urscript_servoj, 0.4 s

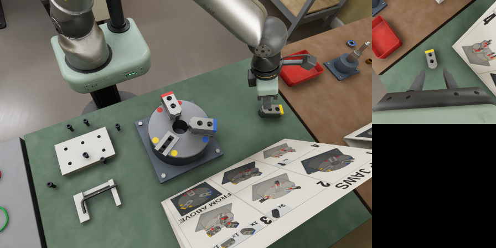R joints -20 29 25 93 -6 39 -12, 506 409 102, 20 34 -92, 83 -56 -3, 46. Torso joints 430. Base. Camera 692 3 618, -36 27 -89, 45 89 9
servoj([-0.3470, 0.5026, 0.4357, 1.6170, -0.1045, 0.6786, -0.2071])
rq_move(149)
set_torso([0.430])
set_base([0.000, 0.000, 0.0000])

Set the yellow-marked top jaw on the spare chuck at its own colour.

servoj([-0.3232, 0.6288, 0.4922, 1.6098, -0.1278, 0.5269, -0.3720])
